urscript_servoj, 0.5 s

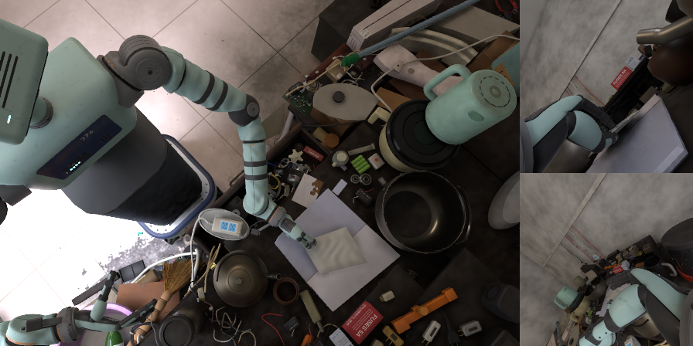R joints 35 64 -11 129 -98 45 -103, 425 -107 393, -16 98 -8, 97 14 -21, 81, tips 13 -10 103, 18 89 104, 3 90 105. L joints 40 36 -59 71 106 65 -79, 644 249 33, 79 16 -59, -58 -11 -81, 2, tips 12 -30 103, 18 -43 104, 2 -46 103. Torso joints 254. Camera 543 139 1135, -15 14 -98, 70 71 0
servoj([0.6151, 1.1221, -0.1935, 2.2513, -1.7152, 0.7802, -1.8050]) # right
rq_move(0) # right
set_thumb([0.013, -0.010, 0.103]) # right
set_index([0.018, 0.089, 0.104]) # right
set_middle([0.003, 0.090, 0.105]) # right
servoj([0.6985, 0.6280, -1.0231, 1.2431, 1.8554, 1.1363, -1.3786]) # left
rq_move(249) # left
set_thumb([0.012, -0.030, 0.103]) # left
set_index([0.018, -0.043, 0.104]) # left
set_middle([0.002, -0.046, 0.103]) # left
set_torso([0.254])

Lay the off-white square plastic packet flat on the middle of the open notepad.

servoj([0.6144, 1.1231, -0.1920, 2.2527, -1.7152, 0.7801, -1.8038]) # right
servoj([0.7179, 0.6854, -0.9881, 1.3542, 2.1362, 1.0829, -1.5612]) # left
rq_move(237) # left
set_thumb([0.011, -0.028, 0.104]) # left
set_index([0.018, -0.045, 0.104]) # left
set_middle([0.002, -0.048, 0.104]) # left
